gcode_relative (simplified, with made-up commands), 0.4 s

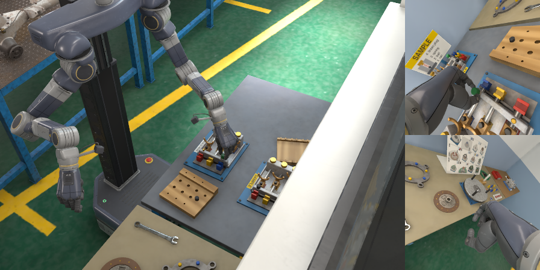R 356 -521 221, 0 0 -100, 67 -75 0, 10, tips 18 29 106, 18 65 108, 6 43 74, -10 40 66, -21 39 59. L 541 54 72, 0 0 -100, -91 41 0, 8, tips 18 -31 124, 16 -64 126, 7 -45 63, -10 -43 56, -22 -41 51. Base. Camera 1178 -912 1358, -43 56 -71, 80 60 -2

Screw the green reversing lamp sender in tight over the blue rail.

T1 G91 G1 X0.3 Y-0.1 Z-0.2 A0.0 B0.0 C0.0 S10.4
T2 G91 G1 X-16.3 Y-4.1 Z0.4 A0.1 B0.0 C3.4 S20.1
T2 M100 (thumb) -1.0 8.8 0.0
T2 M100 (index) -0.5 -11.6 0.0
T2 M100 (middle) 0.0 1.1 5.0
T2 M100 (ring) 0.1 2.3 4.2
T2 M100 (little) -0.7 0.2 1.0
